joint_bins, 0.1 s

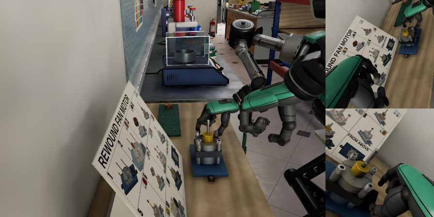R joints 118 40 -118 138 29 -84 111, 459 -65 923, 36 0 -93, 93 0 36, 26, tips 15 18 124, 15 75 125, 6 43 74, -10 40 66, -22 40 59. L joints 118 91 -79 122 113 -78 -10, 402 285 1090, 1 -1 -100, -71 71 -2, 8, tips 18 -30 106, 18 -64 108, 6 -43 74, -10 -40 66, -21 -39 59. Torso joints 209. Base. Camera 573 762 1363, 3 -92 -39, -100 -2 -3

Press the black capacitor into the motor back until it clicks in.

126 126 127 128 124 126 130 70 128 128 128 128 128 128 128 128 128 128 128 128 128 128 128 128 128 128 128 128 128 128 23 128 128 128 128 128 128 128 128 128 128 128 128 128 128 128 128 128 128 128
